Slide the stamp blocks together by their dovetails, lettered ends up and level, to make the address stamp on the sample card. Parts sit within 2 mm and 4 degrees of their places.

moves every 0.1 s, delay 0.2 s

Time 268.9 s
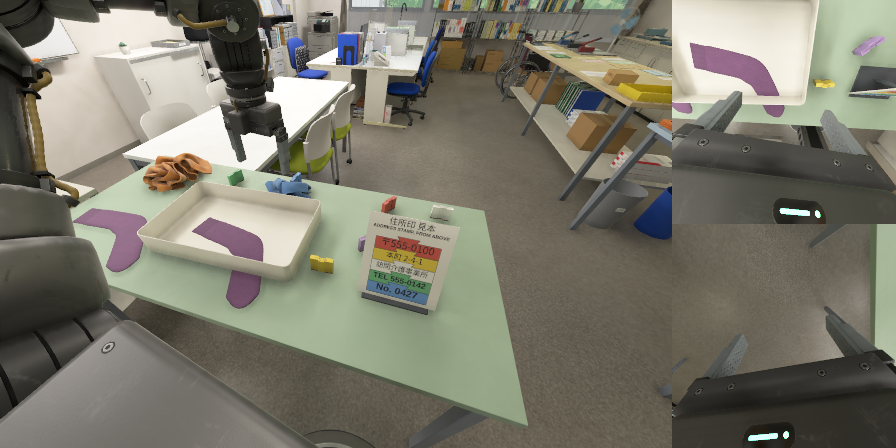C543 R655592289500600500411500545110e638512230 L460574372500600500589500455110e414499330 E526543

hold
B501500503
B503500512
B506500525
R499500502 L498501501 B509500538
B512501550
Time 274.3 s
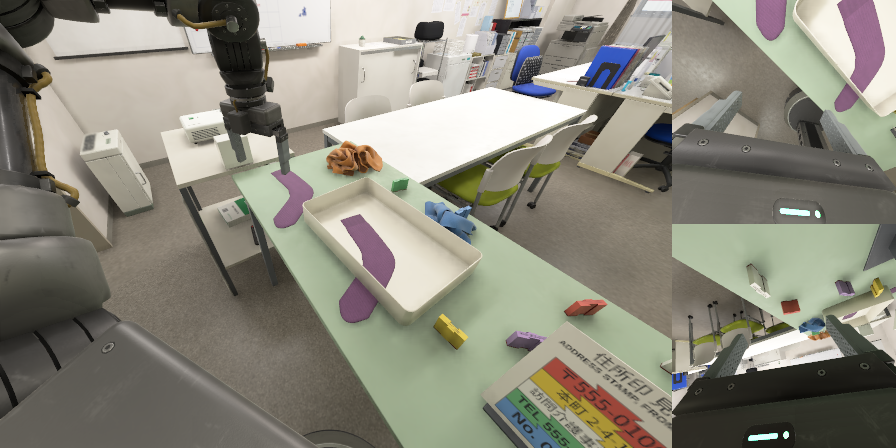C543 R663601272470564571407498462110e649564171 L460574372500600500589500455110e414499330 E526543

R445490561522476494500e506537544
R439484558520476495500e505530550
R435480554517476497500e504520554
R433477548514476498500e503510556
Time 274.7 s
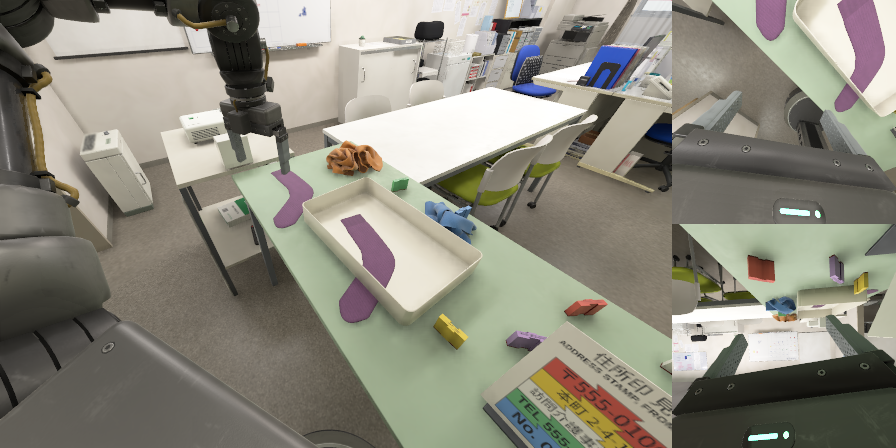C543 R642598295450546574425520437110e651580187 L460574372500600500589500455110e414499330 E526543

R431475542511477499500e502501557
R429473535509477498500e501494559
R429472529507477497500e499486558
R430472523505476495500e496478558
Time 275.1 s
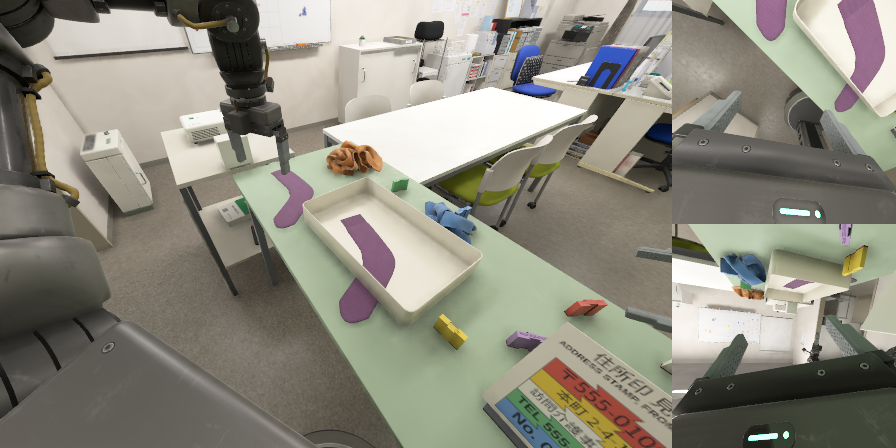C543 R616589312430536561448533421110e652581210 L460574372500600500589500455110e414499330 E526543

R433473518504477493500e494470557
R435475512503478491500e491464552
R437476507503478489500e488457550
R442479502503479487500e484455546
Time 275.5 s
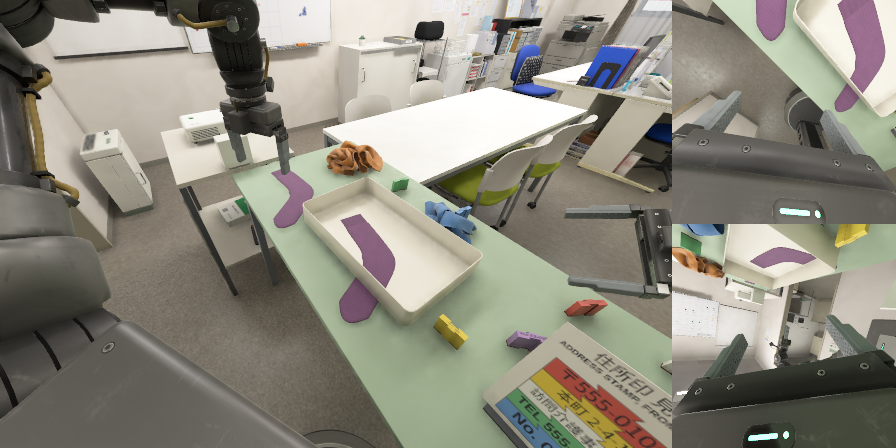C543 R589579320417540539478542412110e650571232 L460574372500600500589500455110e414499330 E526543

R447482499502481486500e483451541
R452485496501482484500e479447538
R459488493501484483500e476445532
R466490492501485482500e475444526
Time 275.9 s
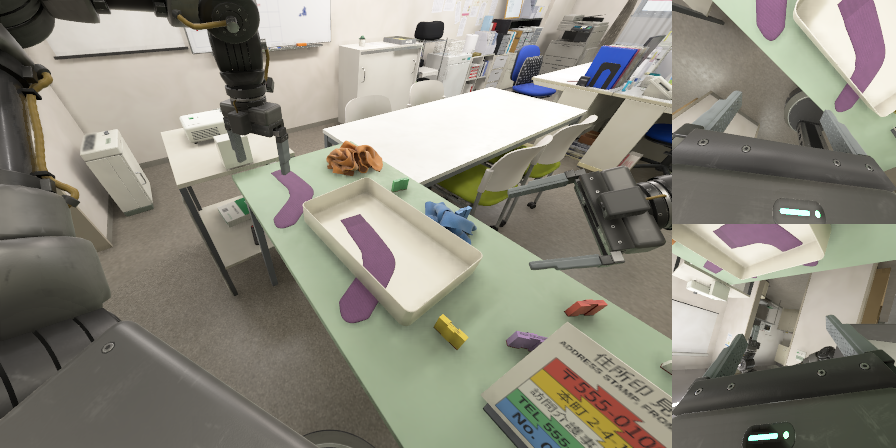C543 R568571320418555518510545411110e644552248 L460574372500600500589500455110e414499330 E526543

R472493490500487481500e472443521
R478494490500489481500e470443516
R484496490500491481500e469446511
R489496491500492481500e467446507
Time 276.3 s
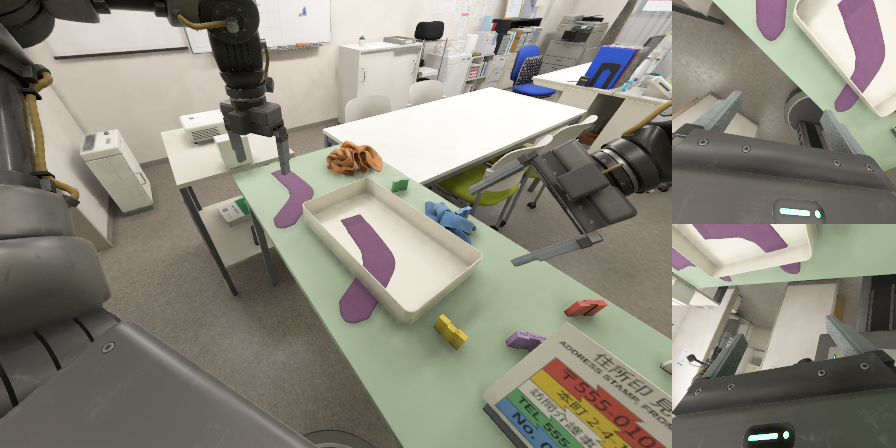C543 R556569317432573505537539416110e633531257 L460574372500600500589500455110e414499330 E526543

R494496492499494480500e466449504
R499495493500495481500e465452500
R502495493500497482500e466456497
R505495493500498483500e467460494
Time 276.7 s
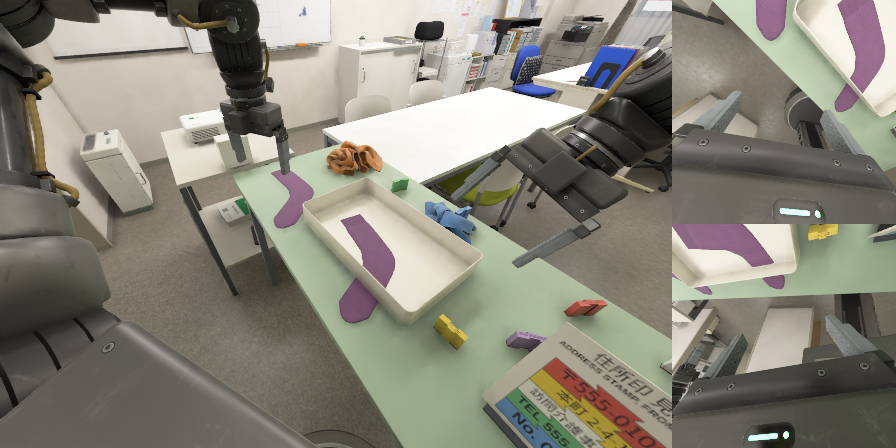C543 R554567314453588499553527420110e621511259 L460574372500600500589500455110e414499330 E526543

R507494494500499483500e468463493
R509493495500499484500e469466492
R510491496500500486500e471470491
R510491496500501487500e473474490
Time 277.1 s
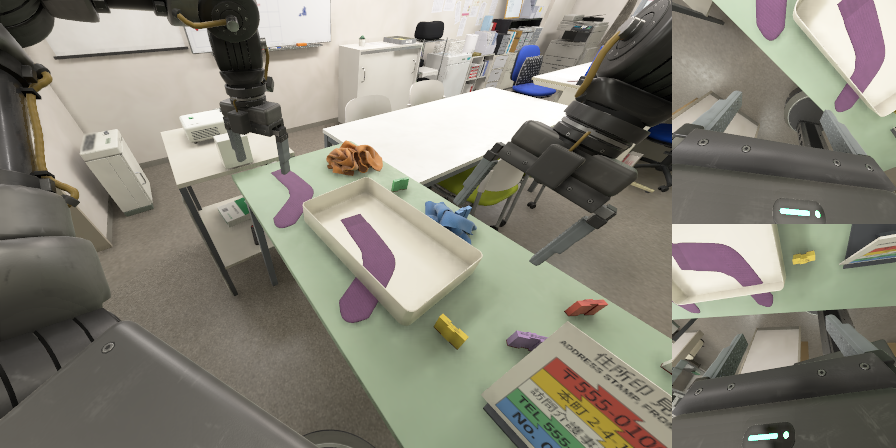C543 R556565312473596498559515421110e609497256 L460574372500600500589500455110e414499330 E526543

R510492495501501488500e475477489
R510492496501502489500e477480490
R510492496501502491500e480483491
R508492497500502492500e483486492
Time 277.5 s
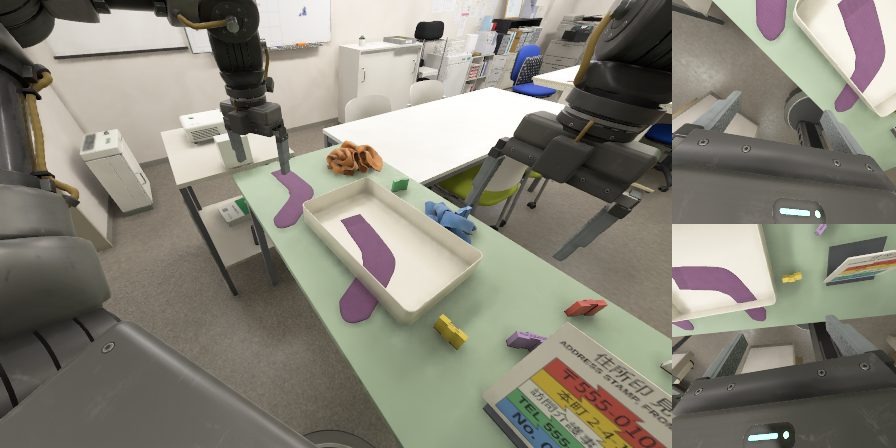C543 R560562310489599499560506420110e599487252 L460574372500600500589500455110e414499330 E526543

R507494497500501494500e485489493
R506495498500501495500
R504496499501501496500
R503497499
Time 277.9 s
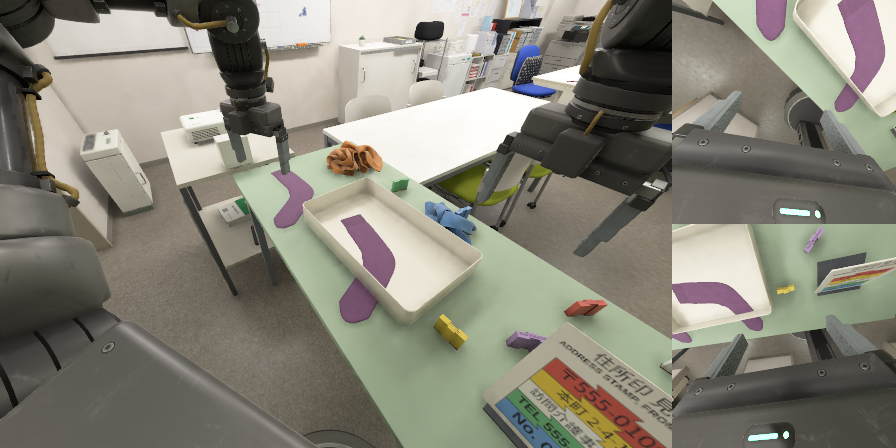C543 R563559309498600499558501419110e593483250 L460574372500600500589500455110e414499330 E526543

hold
hold
R500500500
hold
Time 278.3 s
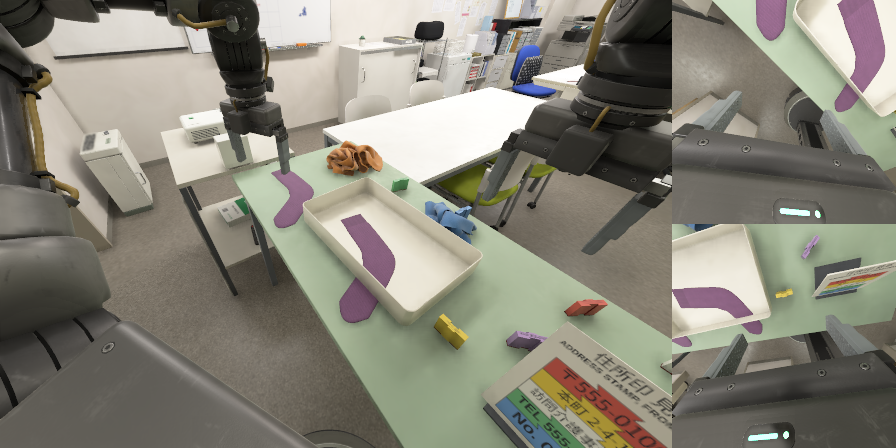C543 R563558309500600500558500418110e592482249 L460574372500600500589500455110e414499330 E526543

hold
R500507500500500500466
R500516500
R500530500
R501542500
R501551500e515522521
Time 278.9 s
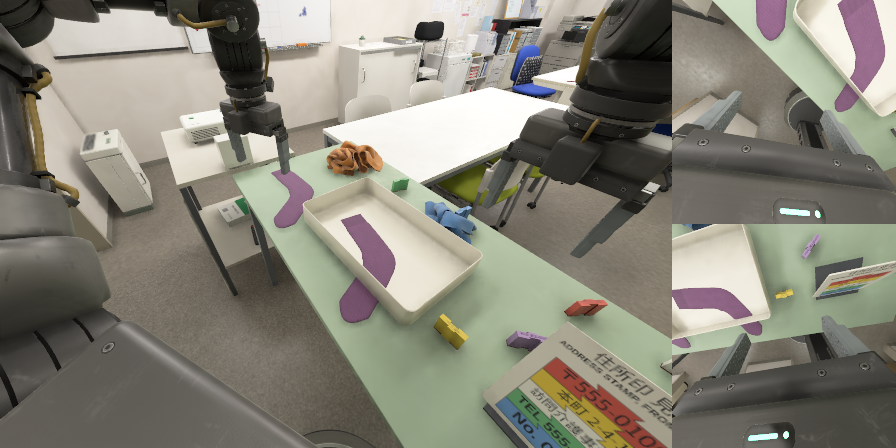C543 R563564309500600500558500418086e595485252 L460574372500600500589500455110e414499330 E526543

R500556500e513524523
R499558499
R499558499
R500557500500500500500
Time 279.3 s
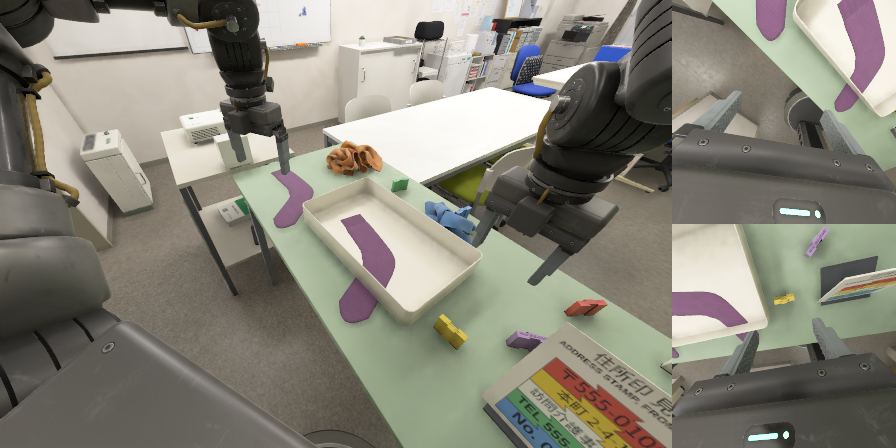C543 R563585309500600500558500418076e600494260 L460574372500600500589500455110e414499330 E526543

R500557500
R500557500e504533526
R500555499e502532523
R500548500
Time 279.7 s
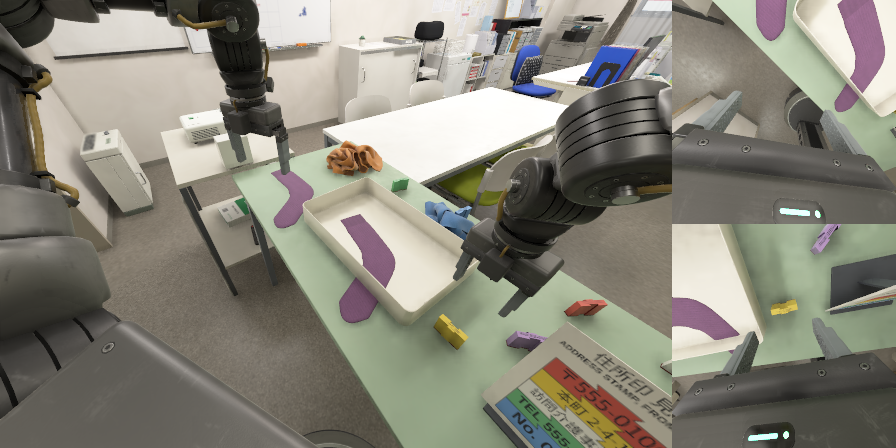C543 R563607309500600500558500418076e603507271 L460574372500600500589500455110e414499330 E526543

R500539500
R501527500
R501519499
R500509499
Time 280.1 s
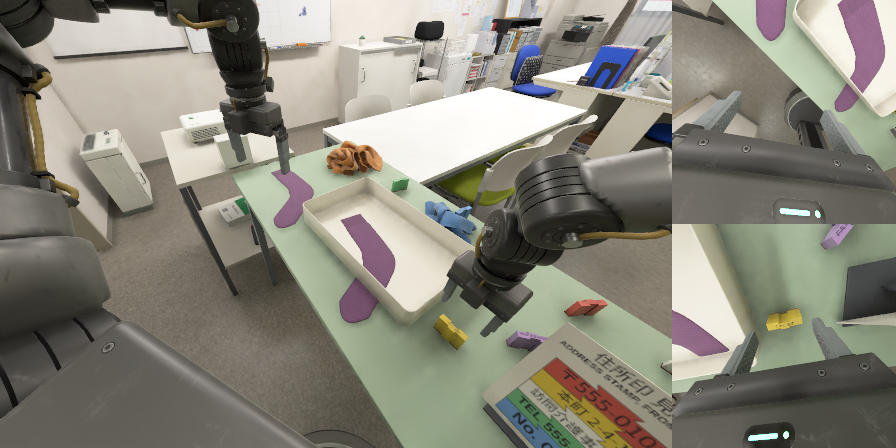C543 R563623309500600500558500418076e604518277 L460574372500600500589500455110e414499330 E526543

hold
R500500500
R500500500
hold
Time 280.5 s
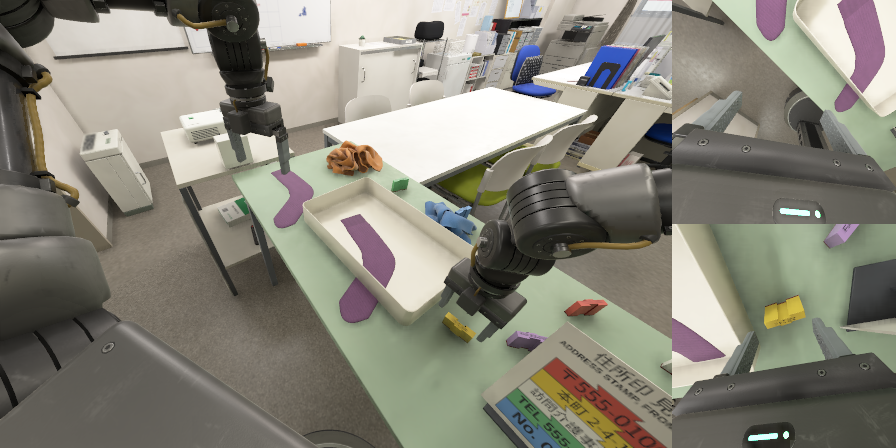C543 R563626309500600500558500418076e604520278 L460574372500600500589500455110e414499330 E526543

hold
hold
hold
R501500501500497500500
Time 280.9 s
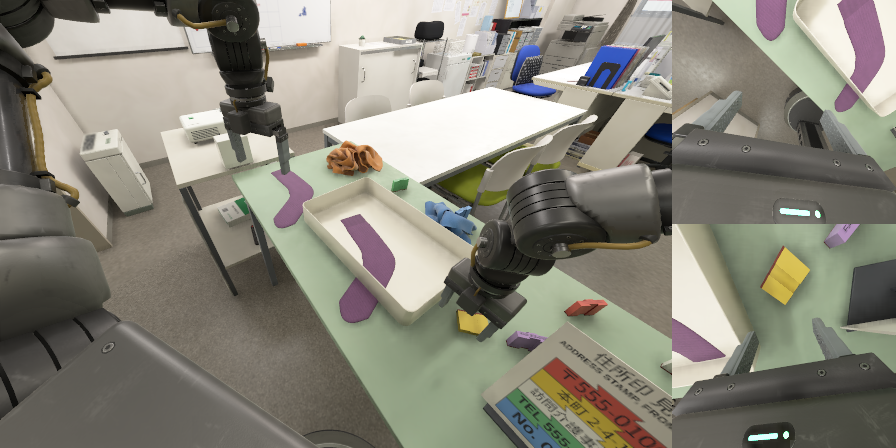C543 R563626309500600500558500418076e604520278 L460574372500600500589500455110e414499330 E526543

R503501502500494500500
R505502503500489500500
R507503503501485500500
R509503504501481500500
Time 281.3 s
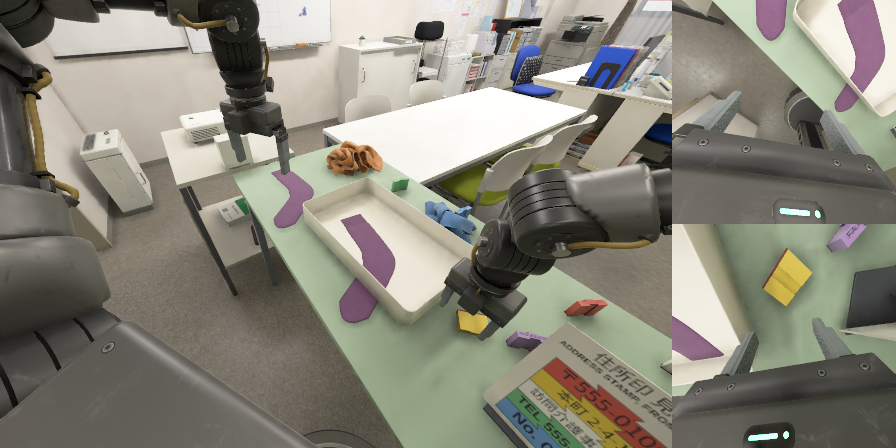C543 R564626309500600500564500423076e604520278 L460574372500600500589500455110e414499330 E526543

R510503504501480499500
R511504505501479499500e500498499
R511505505501480499500
R512507506501480499500e507506499
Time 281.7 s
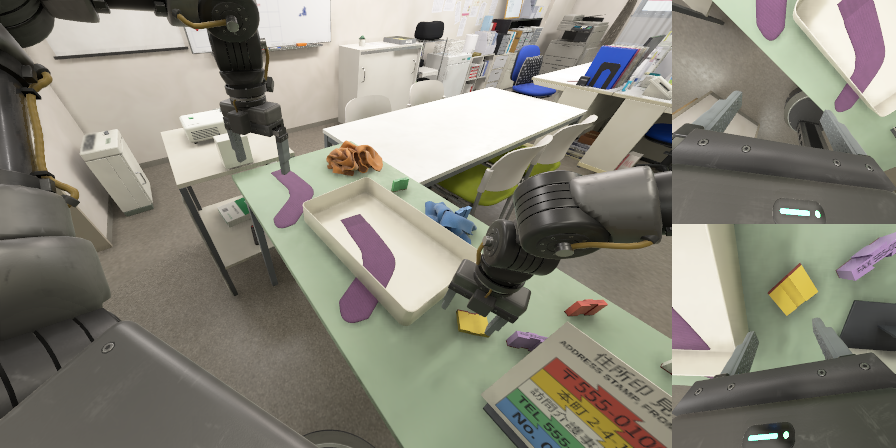C543 R568628311501600501582500442076e605520278 L460574372500600500589500455110e414499330 E526543

R513509506501480500500e513514499
R517513505501481500500e515517499
R518517505501483500500e515519499
R514521501501488499500e514525501
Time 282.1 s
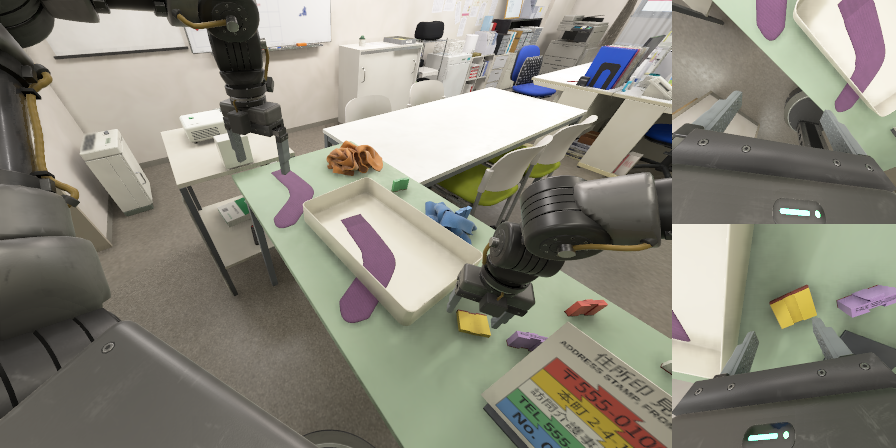C543 R573631313501600503594500466076e609524277 L460574372500600500589500455110e414499330 E526543

R507523497500493499500
R502521494
R501516494
R500509496
